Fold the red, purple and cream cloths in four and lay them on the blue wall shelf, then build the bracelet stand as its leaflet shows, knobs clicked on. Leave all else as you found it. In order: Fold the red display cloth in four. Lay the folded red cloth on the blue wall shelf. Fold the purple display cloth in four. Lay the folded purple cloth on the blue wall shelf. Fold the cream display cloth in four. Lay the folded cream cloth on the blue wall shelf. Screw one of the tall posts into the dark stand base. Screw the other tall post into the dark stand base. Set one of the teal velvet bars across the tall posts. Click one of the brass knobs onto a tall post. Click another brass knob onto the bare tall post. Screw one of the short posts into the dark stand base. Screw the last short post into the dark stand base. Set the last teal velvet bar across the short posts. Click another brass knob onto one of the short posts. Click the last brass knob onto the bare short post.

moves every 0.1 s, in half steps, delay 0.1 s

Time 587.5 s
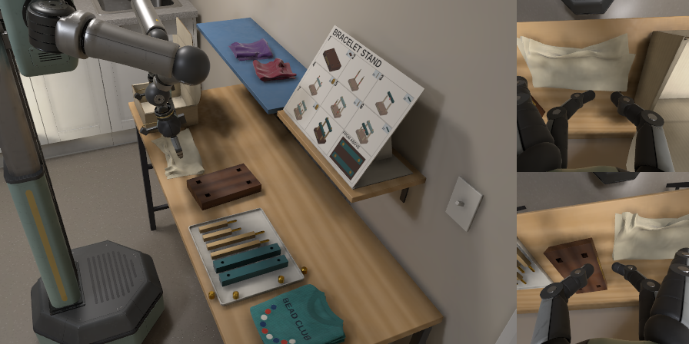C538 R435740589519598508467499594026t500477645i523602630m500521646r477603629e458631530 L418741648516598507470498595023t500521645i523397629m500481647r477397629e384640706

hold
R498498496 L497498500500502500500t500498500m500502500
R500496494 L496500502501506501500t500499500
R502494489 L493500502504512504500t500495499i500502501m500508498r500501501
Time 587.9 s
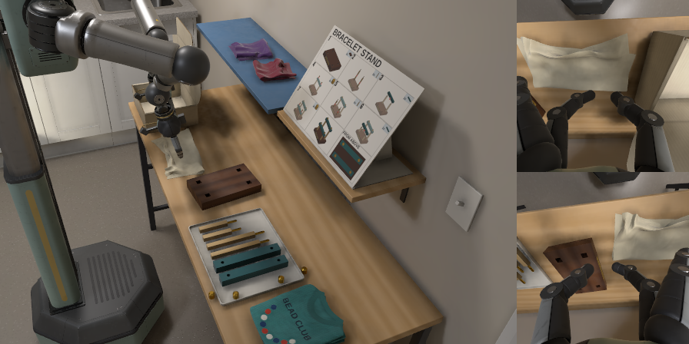C538 R435740588519598508466499594026t500477645i523602630m500521646r477603629e458631529 L418741648516598507470498596022t500521645i523397629m500481647r477397629e384640706

R504492484e501488482 L492500500506518505500t500499500i500499500m500502500r500501500
R505488477e501484473 L490500502509524508500i500499500m500501500
R508486474501498499500e496484469 L490504502510530510500t500494498i500501502m500509497r500501501
R510486471 L490506502510532510500t500499500i500501500m500500501r500497497
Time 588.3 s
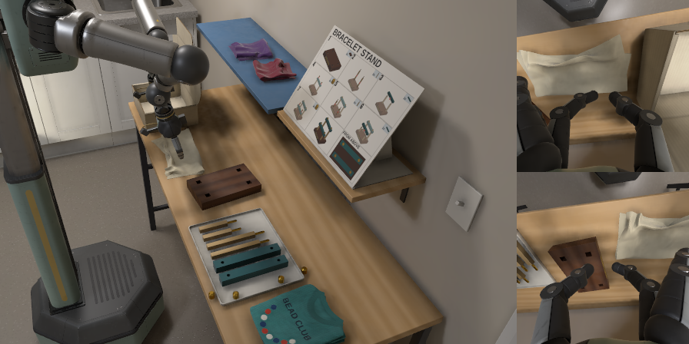C538 R437739585519598508466499594026t500477645i523602630m500521646r477603629e458629525 L416741648513599509483493598016t500518645i523397629m500485646r477400632e386639704

R510486471499498499500 L489506503510532510500t500498499i500501500m500504499r500497497
R509486473499498499500 L486508503510532510500t500501501i500498499m500496501r500496497
R508486474 L487508505510532510500m500497501
R508486474500498500500 L487510505510532510500e525486477
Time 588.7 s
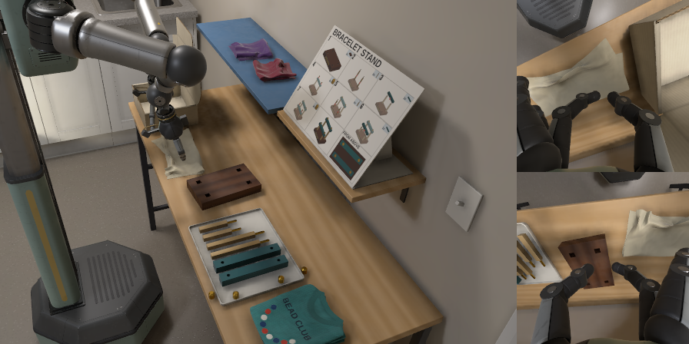C538 R439736579520598509465499594026t500477645i523602630m500521646r477603629e457626517 L414743649508599514508485599010t500516644i523398629m500489646r477400632e390638701

R508486474 L486510503510532510500e532474472
R509488473501498499500 L486510503510532510500m500499500e526484472
R508488474 L487512505507532510500e514496483
R506488476 L487514505505532513500
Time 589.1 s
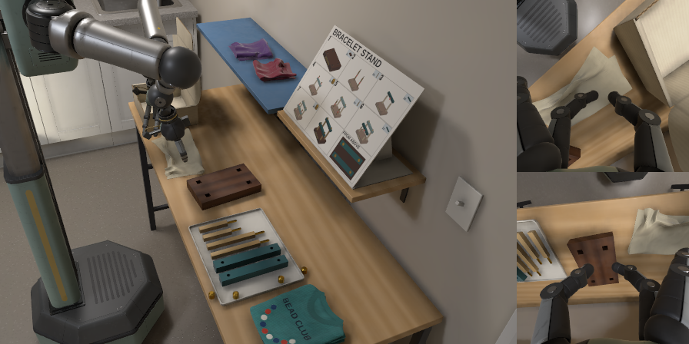C538 R442733573520597509463499593026t500477645i523602630m500521646r477603629e455623508 L412745650505598520533480592014t500517645i523397629m500486647r477397629e395635695

R506490479500498497500 L486516506503532514500
R506490479 L483518506503532514500
R505490477500498497500 L483520506503532514500
R505490477e479504464 L486522506503532511500
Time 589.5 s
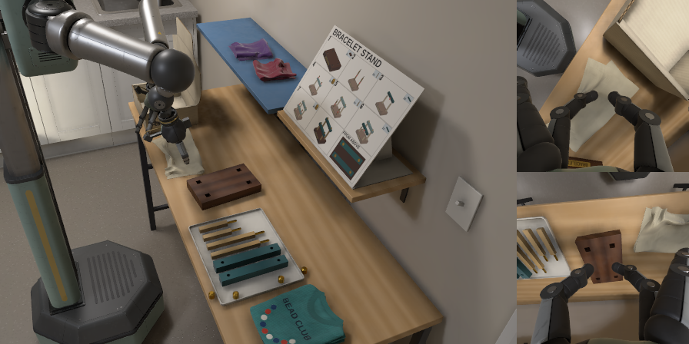C538 R444731568522597510462499593026t500477645i523602630m500521646r477603629e452622501 L409749651500598522556482581014t500517645i523397629m500485647r477397629e397636693

R506490476e478506460 L486524506502532513500e501514490
R506490476500498497500 L486526506503532514500e501520487
R506490476 L486528503503532514500
R506490476 L489530503503530511500
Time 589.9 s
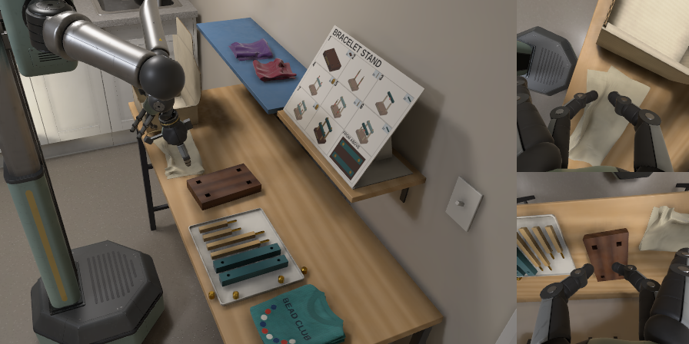C538 R446729562523597510461500592026t500477645i523602630m500521646r477603629e447622492 L406754652496597525576487564014t500517645i523397629m500485647r477397629e397639690

R506490473500498500500 L492532506502526510500
R508488471 L492538506502514507500
R508488471 L493540504501504501500
R506488476 L494538503e487532496
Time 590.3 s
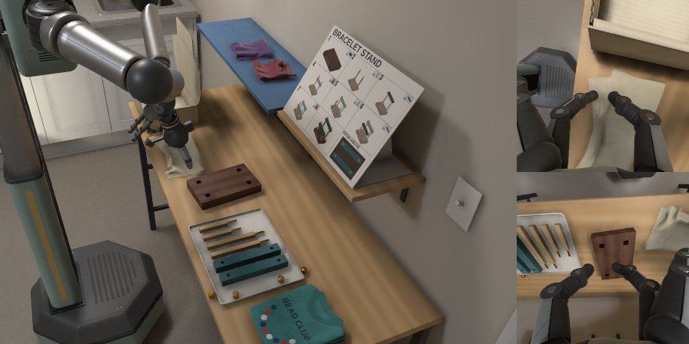C538 R448727556523597510460500592026t500477645i523602630m500521646r477603629e442620484 L404762653493596527587493549014t500517645i523397629m500485647r477397629e398643686

R504490481 L496532502
R501494487 L494522503
R500496492 L497512503
hold
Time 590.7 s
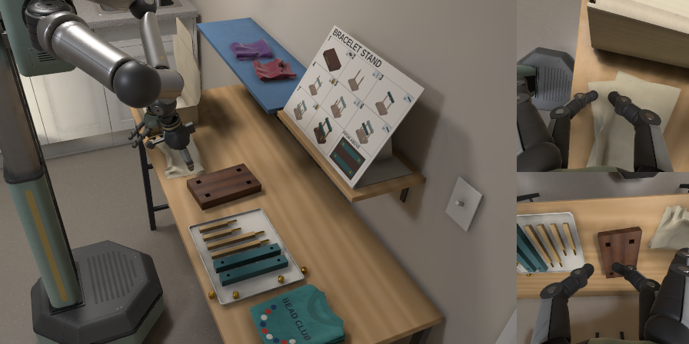C538 R450726552523597510460500592026t500477645i523602630m500521646r477603629e437619479 L404769654493596528587492549014t500517645i523397629m500485647r477397629e396649685

hold
L497500500
hold
hold
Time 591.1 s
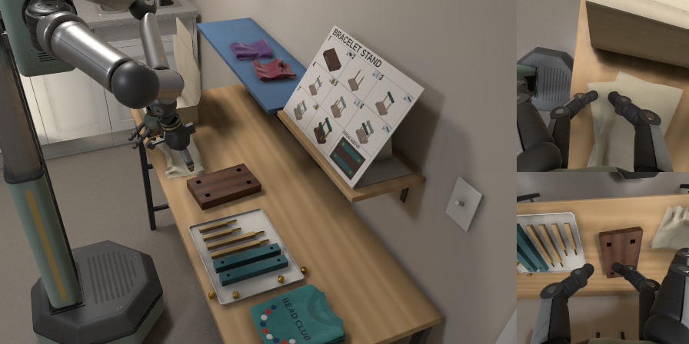C538 R450726551523597510460500592026t500477645i523602630m500521646r477603629e436619478 L404770654493596527587492549014t500517645i523397629m500485647r477397629e396649685

hold
R499498501
R497496503
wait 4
L497502500e492510506
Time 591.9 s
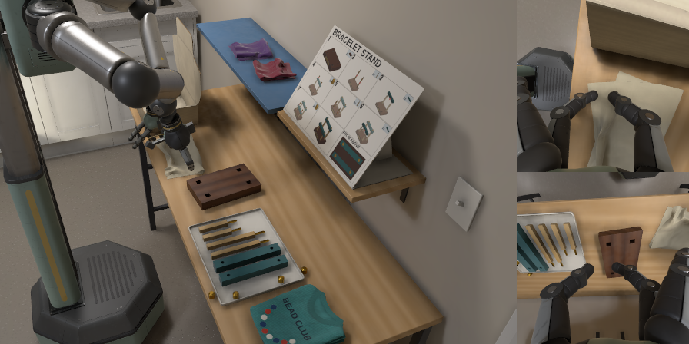C538 R450725551523597510460500592026t500477645i523602630m500521646r477603629e437619478 L404770654493596527587492549014t500517645i523397629m500485647r477397629e396649685

L499504501e487516507
L497506503e487516507
R499498501 L499504501
L497502500
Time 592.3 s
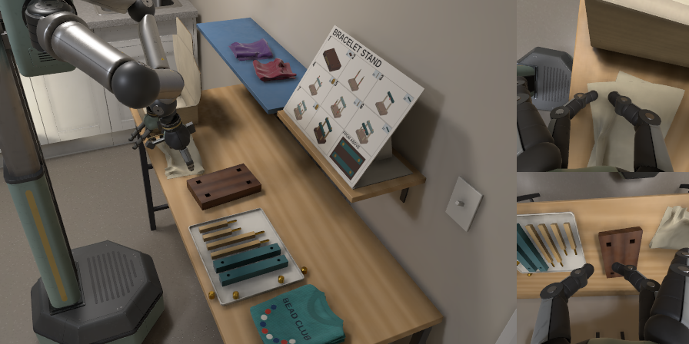C538 R450725551523597510460500592026t500477645i523602630m500521646r477603629e437619478 L404771654493596527587492549014t500517645i523397629m500485647r477397629e394652686

L499500499
hold
hold
hold
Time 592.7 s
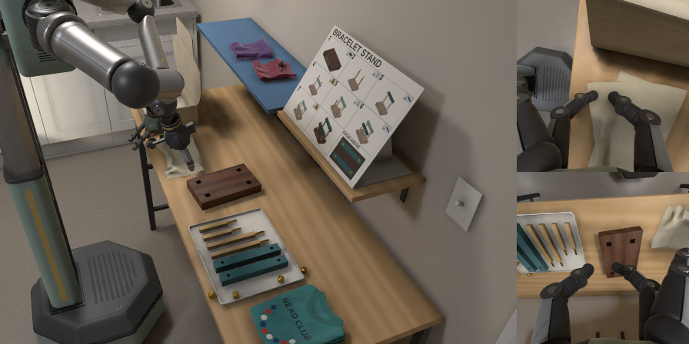C538 R450725551523597510460500592026t500477645i523602630m500521646r477603629e437619478 L404771654493596527587492549014t500517645i523397629m500485647r477397629e394653686

hold
L499500501
L499502501
L497502500
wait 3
L497502500
hold
L499502501
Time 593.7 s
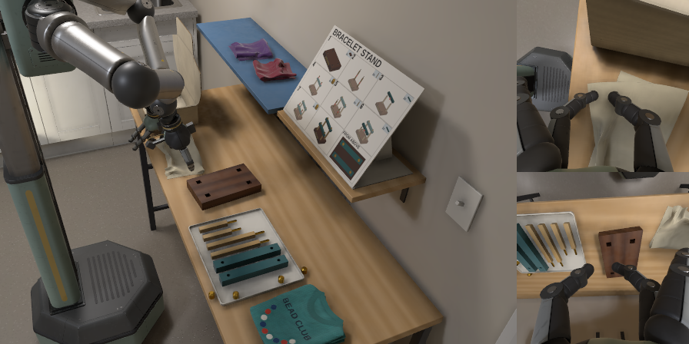C538 R450725551523597510460500592026t500477645i523602630m500521646r477603629e437619478 L404772654493596527587492549013t500517645i523397629m500486646r477397629e393653685

L499502501
Lm500498501
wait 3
L500502503m500497502
L502502507
L505502510
L507502513
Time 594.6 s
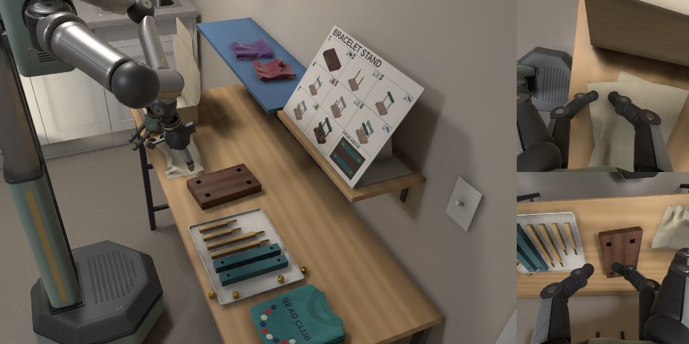C538 R450725551523597510460500592026t500477645i523602630m500521646r477603629e437619478 L404772654493596527587493549014t500517645i523397629m500485646r477397629e393653686

L509504514
L509504517
L509504517
L509504517
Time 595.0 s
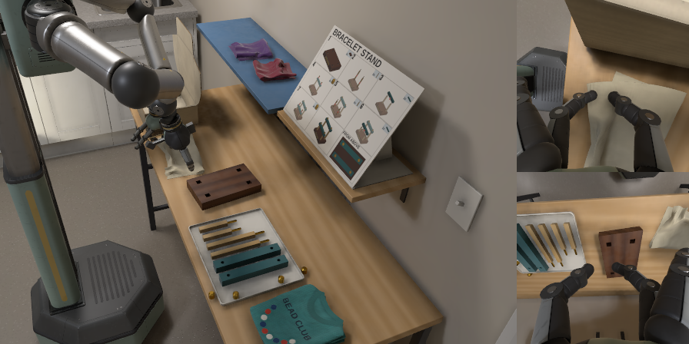C538 R450725551523597510460500592026t500477645i523602630m500521646r477603629e437619478 L406771656493596527587493549016t500517645i523397629m500484647r477397629e393652687

L509504517m500500501
L509504517
L508504515
L506504514m500500501
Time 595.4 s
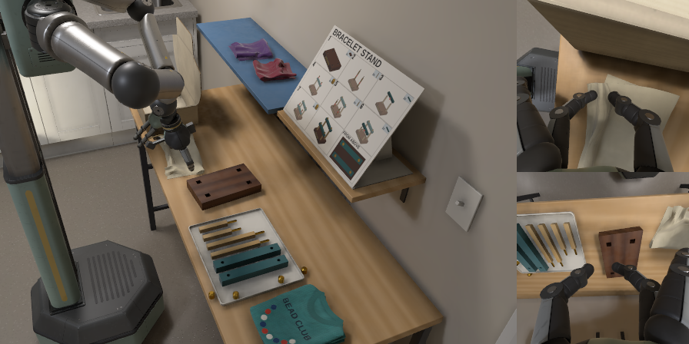C538 R450725551523597510460500592026t500477645i523602630m500521646r477603629e437619478 L408771658493596527587493549016t500517645i523397629m500484647r477397629e393651687

L505504513m500501501
L503504511
hold
L500504506
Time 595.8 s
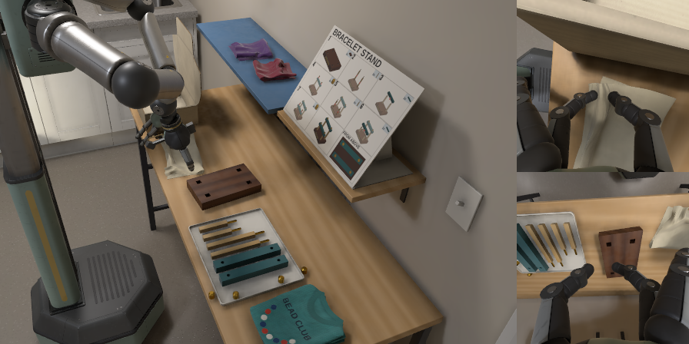C538 R450725551523597510460500592026t500477645i523602630m500521646r477603629e437619478 L409771660493596527587493549015t500517645i523397629m500485647r477397629e393651688

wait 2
Lm500499500
hold
L499500504
L497492503m500500501
L499482501
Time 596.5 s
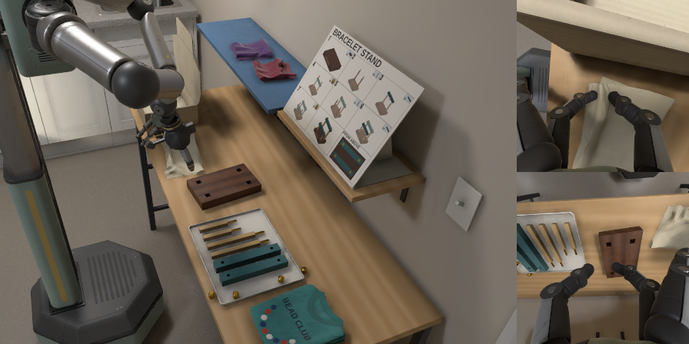C538 R450725551523597510460500592026t500477645i523602630m500521646r477603629e437619478 L410771660493596527587492549015t500517645i523397629m500484647r477397629e393651688

L499470499499498499500m500501500
L501462496497492497500
L503458491497484494500
L509456481494476492500
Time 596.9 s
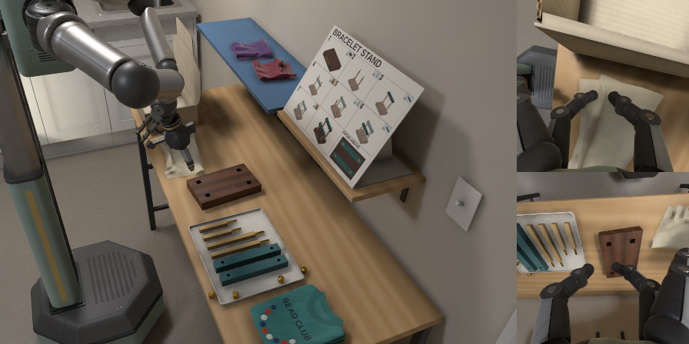C538 R450725551523597510460500592026t500477645i523602630m500521646r477603629e437619478 L410765659493596526585492553015t500517645i523397629m500485647r477397629e393647691

L516458474491472492500
L520464467490470490500
L520470464491468489500
L520478464491468489500
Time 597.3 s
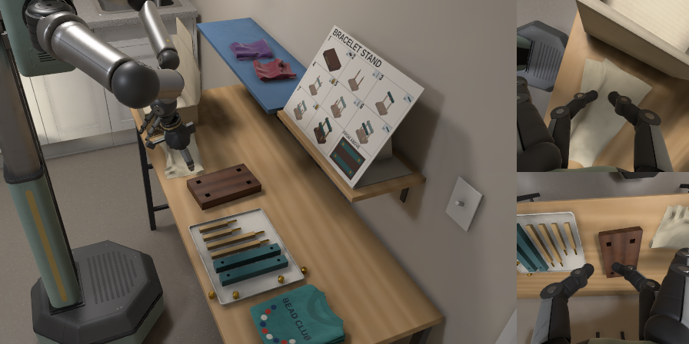C538 R450725551523597510460500592026t500477645i523602630m500521646r477603629e437619478 L414757653496598519571490570015t500517645i523397629m500485647r477397629e393644694

L519488471491470492500
L518494475494468495500
L516498477496466496500e507504487
L516500477494468497500
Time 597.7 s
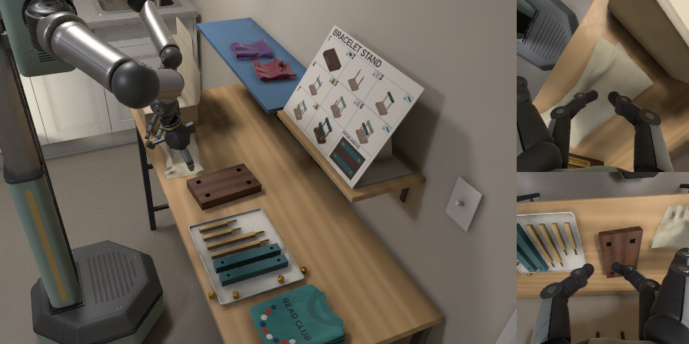C538 R450725551523597510460500592026t500477645i523602630m500521646r477603629e437619478 L419754646497599513551490585015t500517645i523397629m500485647r477397629e393645693

L516498480494468497500
L515498478496466496500
L515498481494466495500
L515500481493468496500
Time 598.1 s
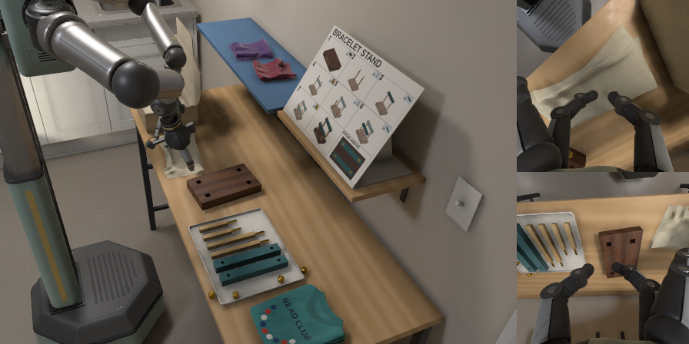C538 R450725551523597510460500592026t500477645i523602630m500521646r477603629e437619478 L423754642497600509528492596015t500517645i523397629m500485647r477397629e393647691

L516498483494468497500
L515498484496468496500
L514498485496468496500
L514500488496468496500
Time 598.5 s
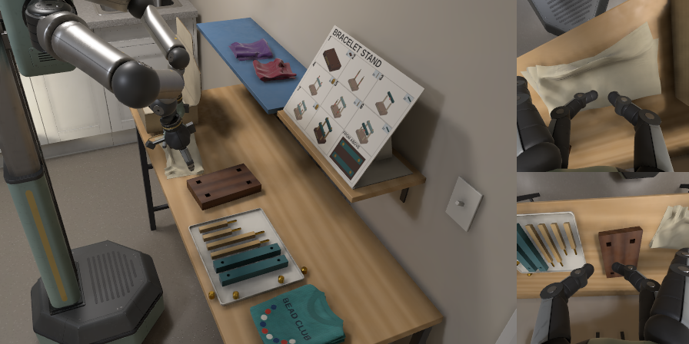C538 R450725551523597510460500592026t500477645i523602630m500521646r477603629e437619478 L427754638498600504504496600015t500517645i523397629m500485647r477397629e393649689

L515498487496468496500
L510498490494472497500
L507498493496478499500
L504500498499486499500
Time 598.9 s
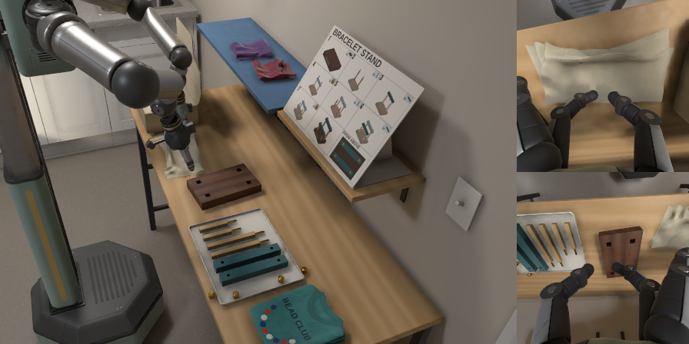C538 R450725551523597510460500592026t500477645i523602630m500521646r477603629e437619478 L430754635499600501481499598015t500517645i523397629m500485647r477397629e392651689

L503498497499492499500
hold
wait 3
L497500503
hold
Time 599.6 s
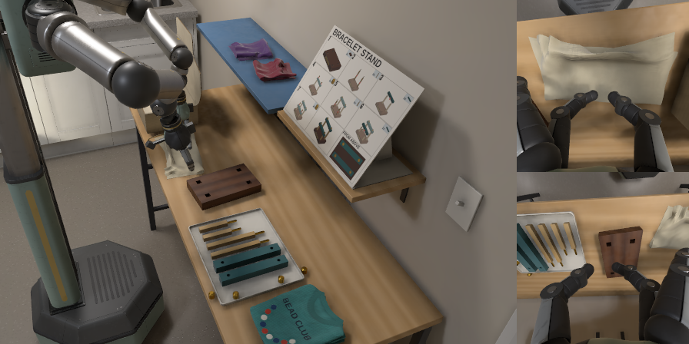C538 R450725551523597510460500592026t500477645i523602630m500521646r477603629e437619478 L431754634500600500476500597015t500517645i523397629m500485647r477397629e392652688

L497498503
hold
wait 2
Lt500503501i500501501m500497500r500502501
Lt500516505i500508507m500483504r500508507
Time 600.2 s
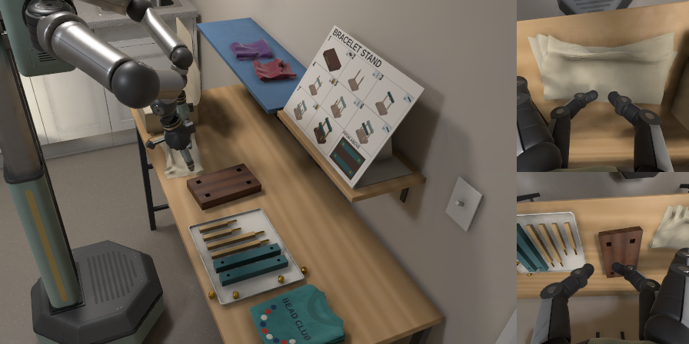C538 R450725551523597510460500592026t500477645i523602630m500521646r477603629e437619478 L431754635500600500476500597015t500517645i523397629m500485647r477397629e392652688

Lt500534506i500518513m500465505r500518513
Lt500547502i500524515m500457503r500523515
Lt500544496i500521511m500459496r500522511
Lt500528495i500513506m500473494r500513506
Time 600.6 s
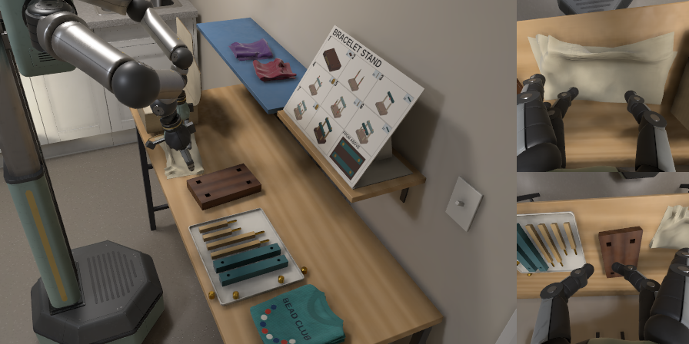C538 R450725551523597510460500592026t500477645i523602630m500521646r477603629e437619478 L431754635500600500476500597088t500552651i523417643m500447653r477416643e392652688

Lt500517495m500485495
Lr500502501
hold
L496500502t500499498i500504500m500503499r500504500
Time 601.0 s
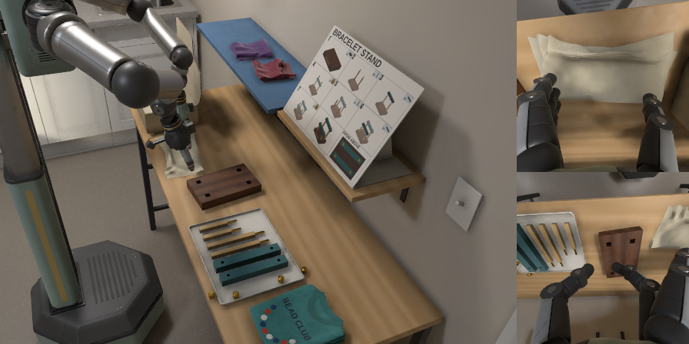C538 R450725551523597510460500592026t500477645i523602630m500521646r477603629e437619478 L431754635500600500476500597126t500573646i523426646m500427647r477426646e392652688

Lt500495499i500507500m500507500r500508500
L497504500t500492499i500510500m500509500r500510500
L499506501t500490500i500510500m500510500r500510500
L499510501t500491500i500510500m500510500r500510500
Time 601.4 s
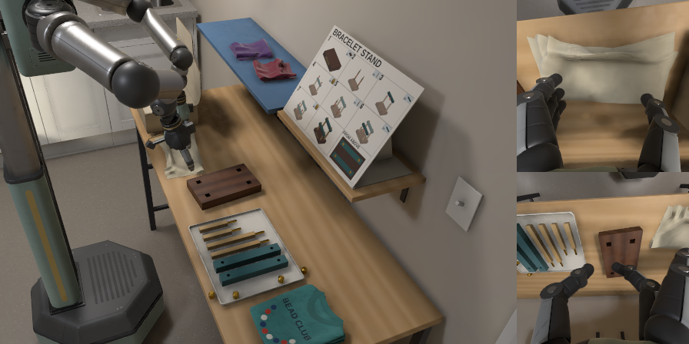C538 R450725551523597510460500592026t500477645i523602630m500521646r477603629e437619478 L431755635500600500476500597115t500567645i523435647m500435647r477435647e392652688

L497512503501498499500t500492500i500510500m500510500r500510500
L496514502t500494500i500511500m500511500r500511500
L497516500t500494500i500511500m500511500r500511500
L499516501t500493500i500511500m500511500r500511500
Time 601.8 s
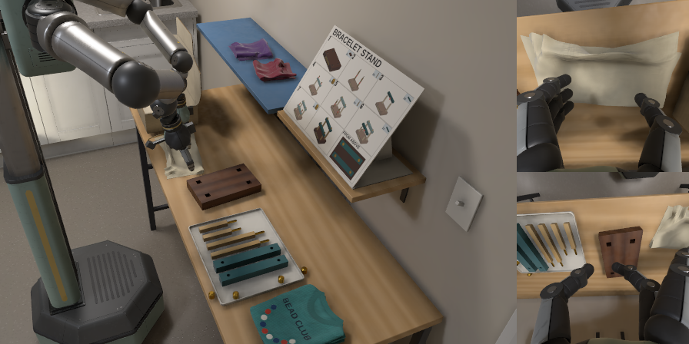C538 R450725551523597510460500592026t500477645i523602630m500521646r477603629e437619478 L431758635500600501475500597093t500559646i523448647m500448647r477448647e391654688

L499514501500498500500t500492499i500511500m500511500r500511500
L497514500t500491499i500505500m500504500r500505500
L497516500t500491500i500505500m500505500r500505500
L497516500t500490500i500504500m500504500r500504500
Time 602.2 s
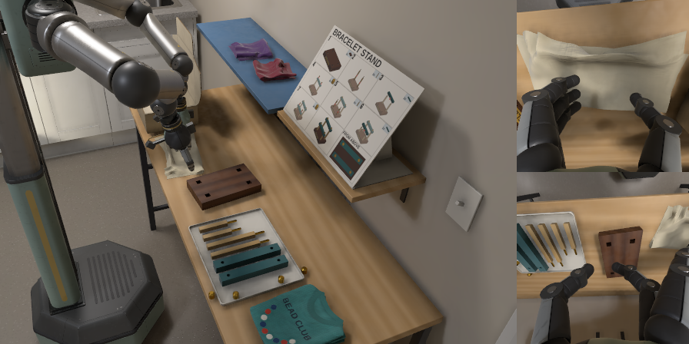C538 R450725551523597510460500592026t500477645i523602630m500521646r477603629e437619478 L431762635500600501474499597074t500550645i523458647m500458647r477458647e391656686

L497514500499498499500t500499500i500501500m500500499r500501500
L497514503t500497500i500503500m500503500r500503500
L499516504t500500499i500501500m500501500r500501500
L499514501t500496500e505500491
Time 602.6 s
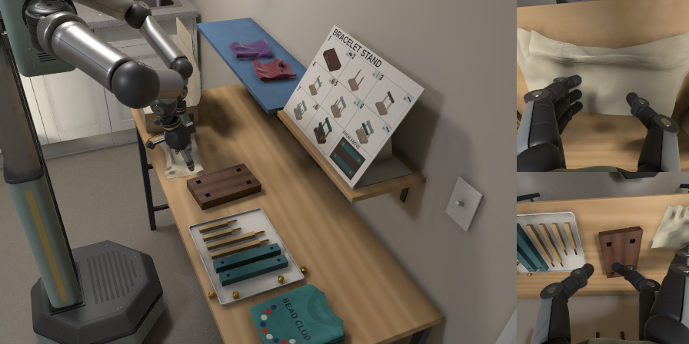C538 R450725551523597510460500592026t500477645i523602630m500521646r477603629e437619478 L431765635500600500473500596067t500545645i523461647m500461647r477461647e390657685

L497510500t500495500i500501500
L499506501500498500500t500496500i500502500m500502500r500502500
L497504500t500490499i500506499m500506499r500506499
Lt500498500i500500499m500501500r500500499
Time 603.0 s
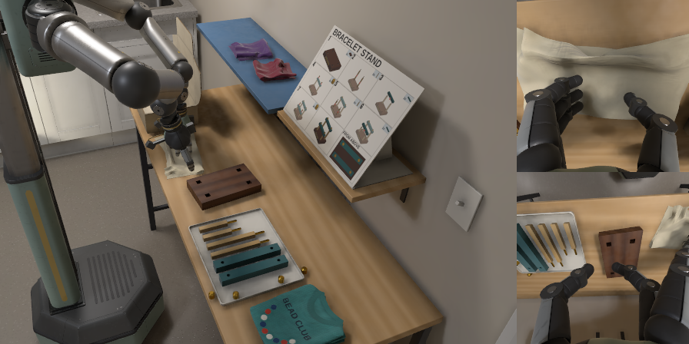C538 R450725551523597510460500592026t500477645i523602630m500521646r477603629e437619478 L431768635500600500473500596061t500541645i523462647m500462647r477463647e391658684

Li500498500m500498500r500498500
hold
Lm500498500
hold
hold
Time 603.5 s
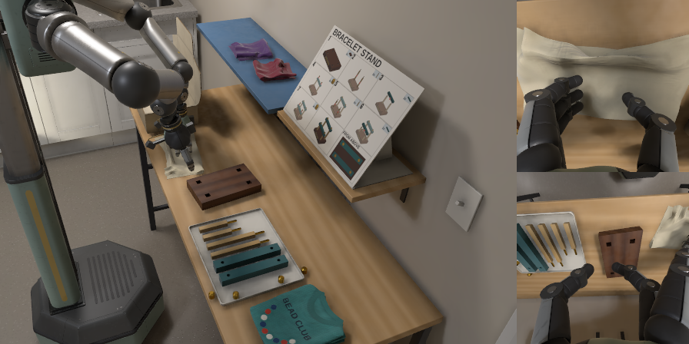C538 R450725551523597510460500592026t500477645i523602630m500521646r477603629e437619478 L431768635500600500473500596060t500539645i523462647m500462646r477462647e391658684

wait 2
L496500502
hold
L497504500
L499506501
L499506501
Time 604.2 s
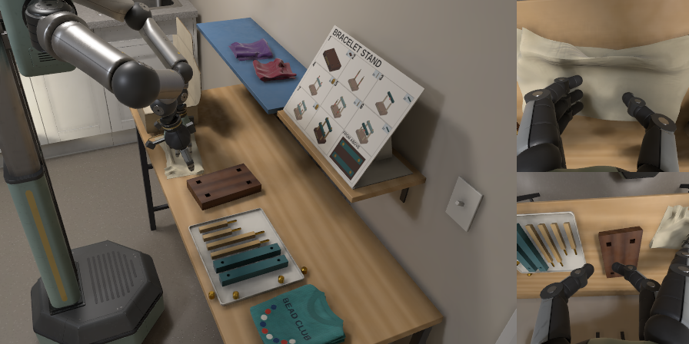C538 R450725551523597510460500592026t500477645i523602630m500521646r477603629e437619478 L431769635500600500473500596060t500539645i523462647m500462646r477462647e391658684

L499508501
L497510500
L497508500
L497506500
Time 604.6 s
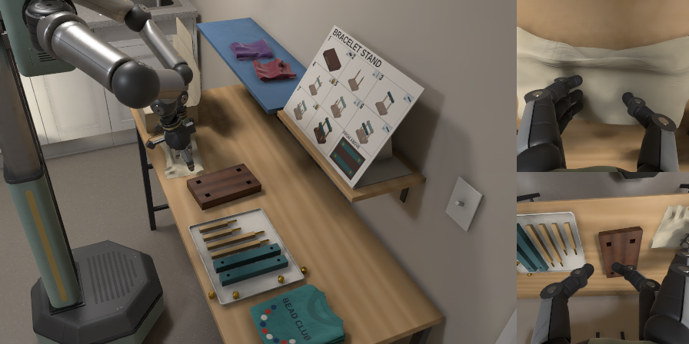C538 R450725551523597510460500592026t500477645i523602630m500521646r477603629e437619478 L431771635500600500473500596060t500539645i523462647m500462646r477462647e391659683

L499504501
L499504501
hold
hold
hold
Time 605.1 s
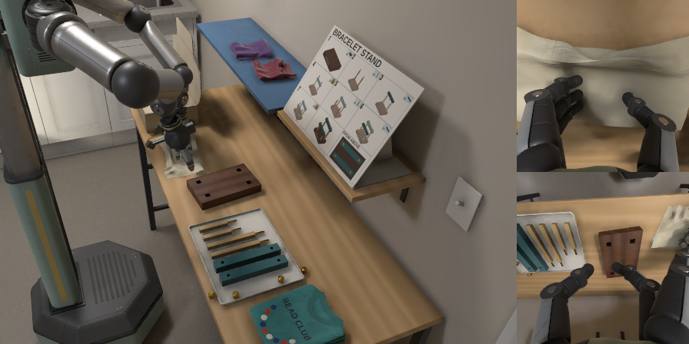C538 R450725551523597510460500592026t500477645i523602630m500521646r477603629e437619478 L431772635500600500473500596060t500539645i523462646m500462646r477462647e390660682

L496502502
L496504502
hold
Lt500501500
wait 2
Lt500496500i500503500m500503500r500503500
Lt500493500i500507500m500507500r500507500
Lt500490500i500510500m500510500r500510500
L497504503t500488500i500512500m500512500r500512500
